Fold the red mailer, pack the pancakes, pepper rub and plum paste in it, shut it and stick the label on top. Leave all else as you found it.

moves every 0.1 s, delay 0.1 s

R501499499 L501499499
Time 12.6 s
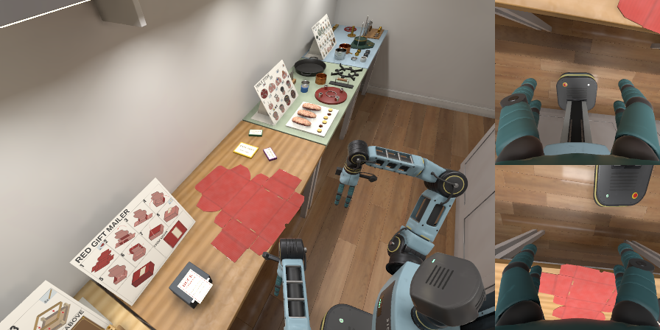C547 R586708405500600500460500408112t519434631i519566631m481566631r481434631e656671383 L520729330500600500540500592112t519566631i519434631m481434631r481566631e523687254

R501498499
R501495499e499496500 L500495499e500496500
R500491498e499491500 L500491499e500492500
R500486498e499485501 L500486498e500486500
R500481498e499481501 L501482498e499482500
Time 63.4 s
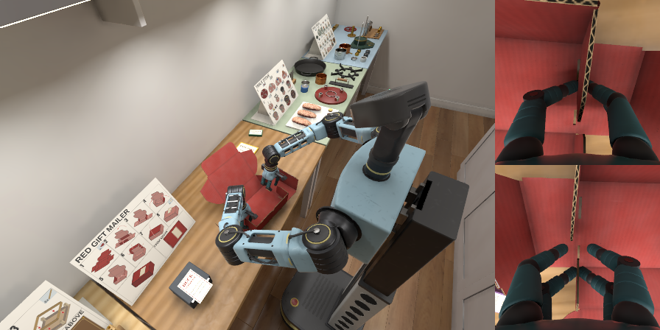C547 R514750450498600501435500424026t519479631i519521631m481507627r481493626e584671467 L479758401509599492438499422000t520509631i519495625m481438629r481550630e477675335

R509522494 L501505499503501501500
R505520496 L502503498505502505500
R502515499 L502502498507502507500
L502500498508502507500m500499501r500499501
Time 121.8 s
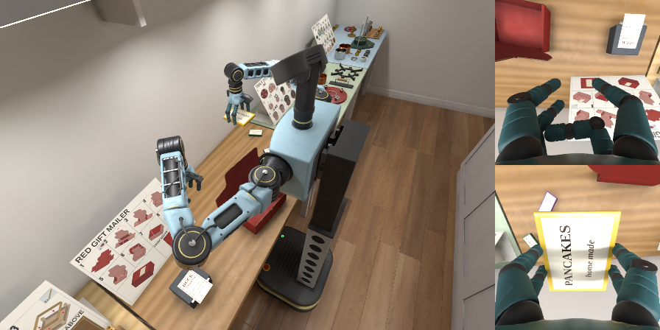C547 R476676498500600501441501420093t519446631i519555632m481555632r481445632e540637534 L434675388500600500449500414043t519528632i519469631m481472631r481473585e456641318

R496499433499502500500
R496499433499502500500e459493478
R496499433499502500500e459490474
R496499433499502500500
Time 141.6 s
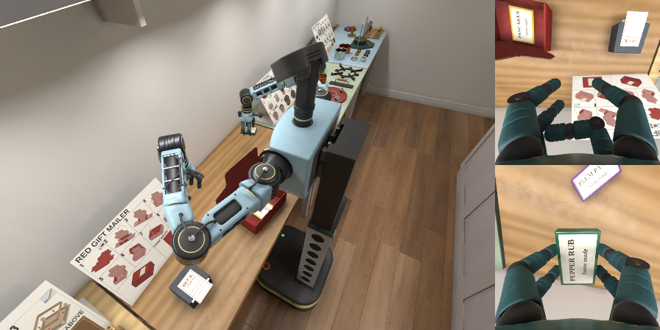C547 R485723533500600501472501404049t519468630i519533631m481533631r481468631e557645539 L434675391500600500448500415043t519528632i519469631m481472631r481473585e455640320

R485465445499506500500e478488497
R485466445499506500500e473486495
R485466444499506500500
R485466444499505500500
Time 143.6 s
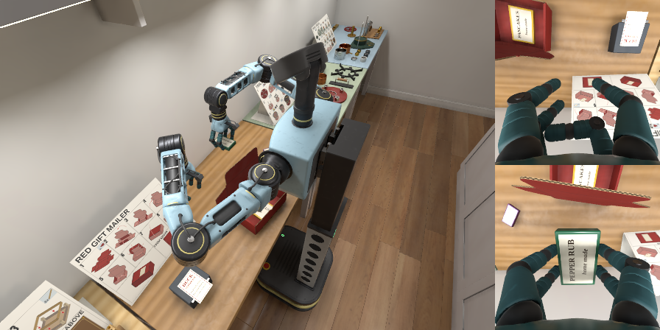C547 R462675455500600500446500416049t519468630i519533631m481533631r481468631e513623512 L434675390500600500448500415043t519528632i519469631m481472631r481473585e455640320

hold
Rt500526492m500457481 B497501499
B488505495
B474511488
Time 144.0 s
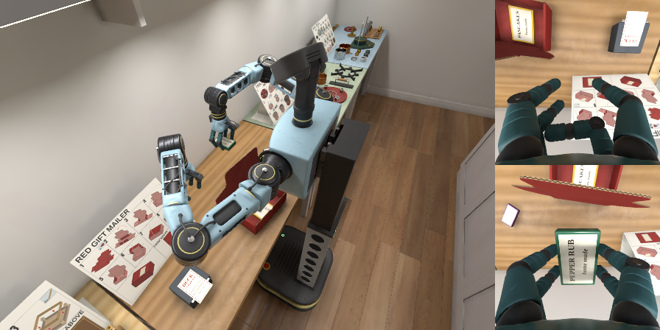C547 R462675455500600500446500416049t519468630i519533631m481533631r481468631e515623511 L434675390501600500448500415043t519528632i519469631m481472631r481473585e456640319

B461518482
B451522478
B445525476
B443526475
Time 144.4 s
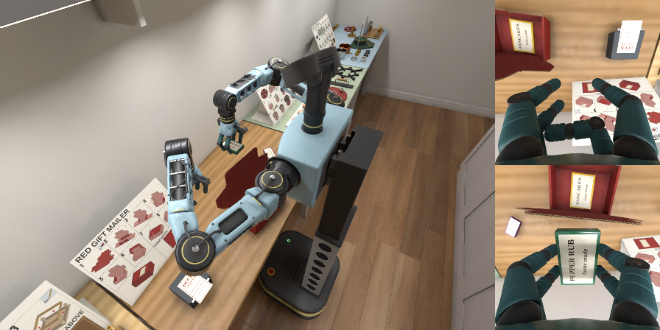C547 R476675444500600500442500419049t519468630i519533631m481533631r481468631e532623496 L444675381500600500443500418043t519528632i519469631m481472631r481473585e463640307

B445525476
B450522478
B459518481
B471513486
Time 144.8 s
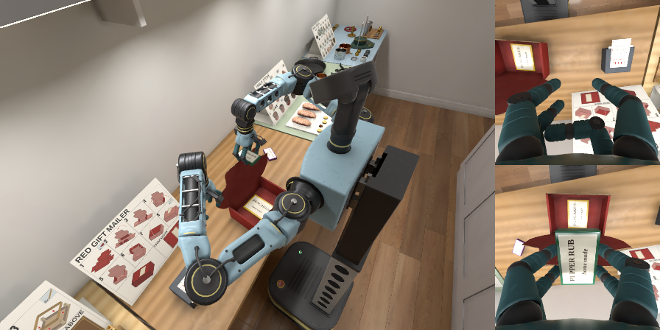C547 R490675430500600500437500422049t519468630i519533631m481533631r481468631e547623481 L454675369500600500438500421043t519528632i519469631m481472631r481473585e467640297

B484507493
hold
hold
hold
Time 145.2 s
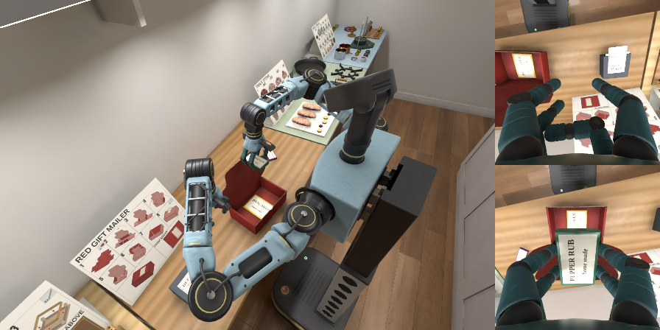C547 R495675424500600500435500424049t519468630i519533631m481533631r481468631e554623474 L459675364500600500436500423043t519528632i519469631m481472631r481473585e469640292

hold
hold
hold
hold
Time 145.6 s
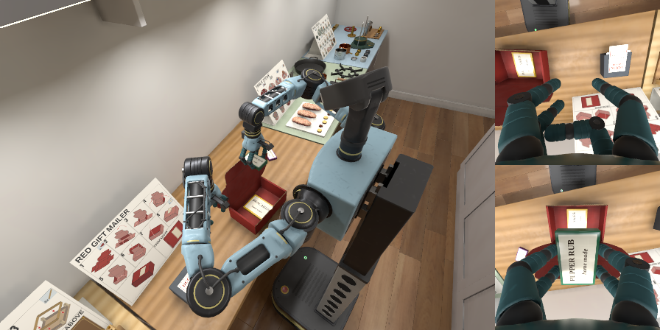C547 R495675425500600500435500424049t519468630i519533631m481533631r481468631e554623474 L458675364500600500436500423043t519528632i519469631m481472631r481473585e470640291

hold
R501503502
R502521501
R502542500
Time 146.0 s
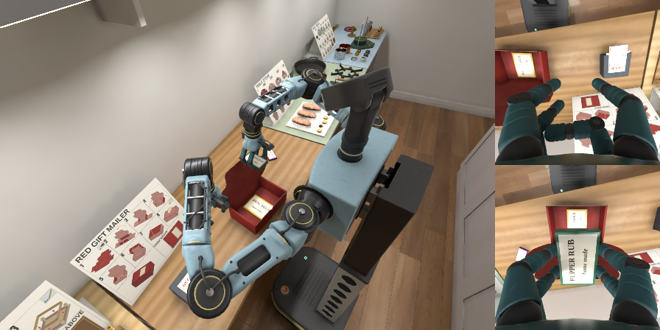C547 R495675425500600500435500424049t519468630i519533631m481533631r481468631e554624474 L458675365501600500436500423043t519528632i519469631m481472631r481473585e469640292

R503558499
R502563500e495527503
R502564501e495525501
R502564501
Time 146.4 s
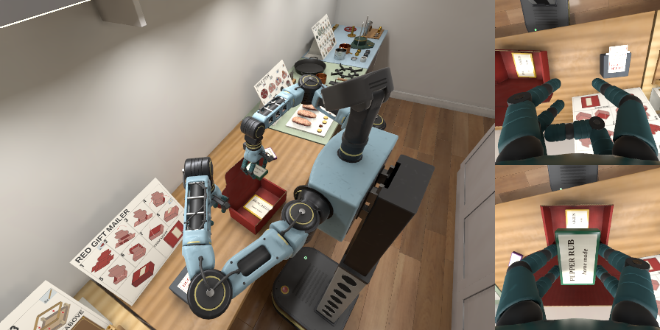C547 R495695425500600500435500424049t519468630i519533631m481533631r481468631e552633475 L458675364500600500436500423043t519528632i519469631m481472631r481473585e469640292

R502563501
R502563501
R502563501
R502560501
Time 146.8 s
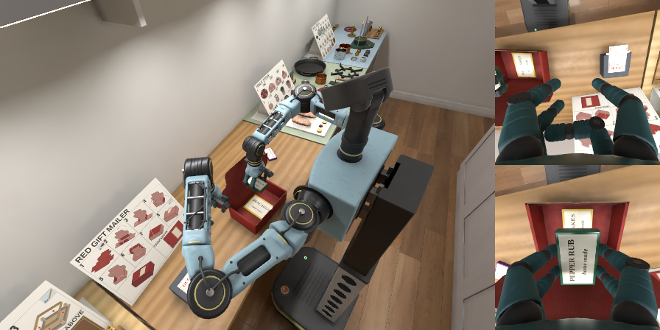C547 R495718425500600500435500424049t519468630i519533631m481533631r481468631e550644474 L458675364500600500436500423043t519528632i519469631m481472631r481473585e469640292

R503542501e496519495
R502521500e498508497
hold
hold
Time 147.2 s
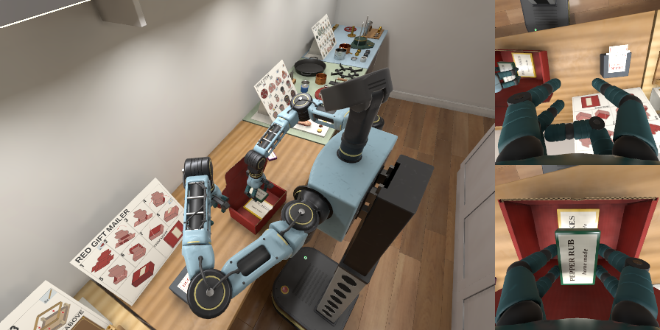C547 R495731425500600500435500424049t519468630i519533631m481533631r481468631e549649473 L458675364500600500436500423043t519528632i519469631m481472631r481473585e469640292

hold
hold
hold
R502513500
R503527499
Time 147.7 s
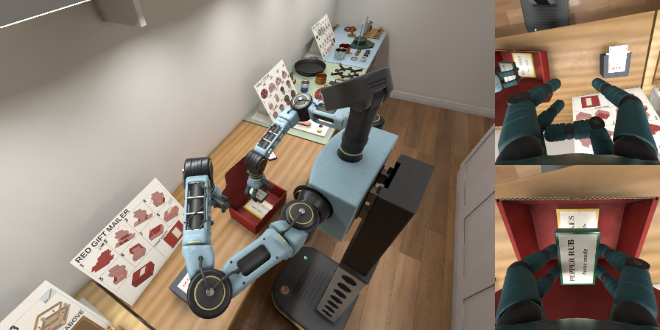C547 R495731425500600500435500424049t519468630i519533631m481533631r481468631e549649473 L458675364501600500436500423043t519528632i519469631m481472631r481473585e470640292

R503539499
R502540499
R502539500
R502536500
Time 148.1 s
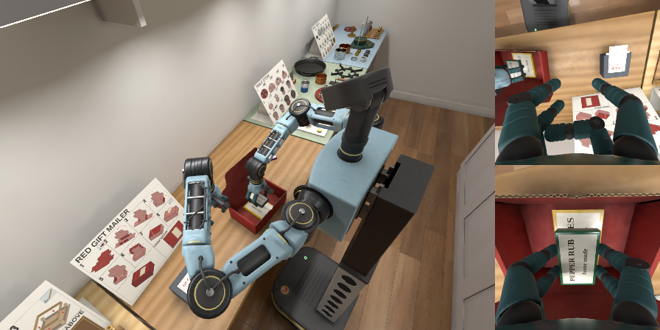C547 R496743425500600500435500424049t519468630i519533631m481533631r481468631e548655471 L458675364500600500436500423043t519528632i519469631m481472631r481473585e470640292

R502529500
R502520500e497510493
R501510500
hold
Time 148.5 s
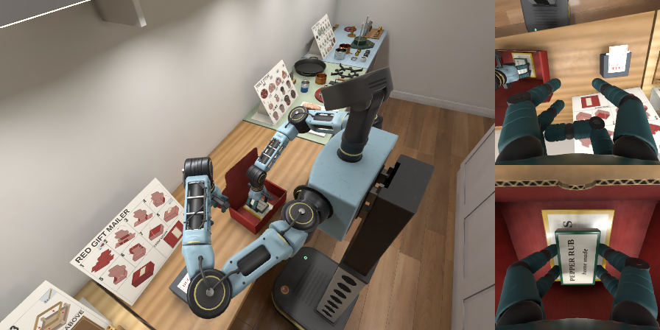C547 R496754425500600500435500424049t519468630i519533631m481533631r481468631e547662468 L458675364500600500436500423043t519528632i519469631m481472631r481473585e469640292

R501500500
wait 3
Rt500525493i500457481m500457480
R502500500
hold
hold
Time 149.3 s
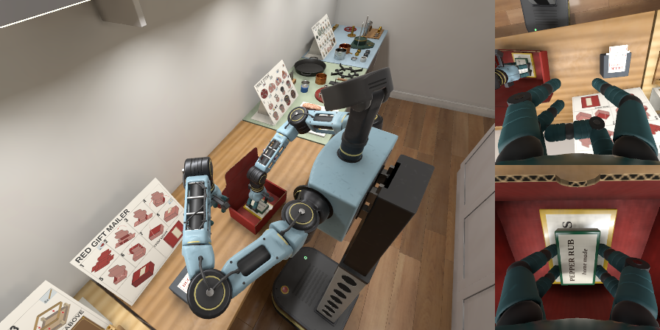C547 R496755425500600500435500424050t519467631i519533631m481533631r481467631e547662468 L458675364500600500436500423043t519528632i519469631m481472631r481473585e469640292

Rt500513498i500477494m500476494r500523494
Rt500501500i500501500m500501500r500501500
Rt500498500i500502500m500502500r500498500
Rt500496500i500504500m500504500r500496500
Rt500490500i500508500m500508500r500490500
Rt500490500i500509500m500509500r500490500
Rt500494500i500506500m500507500
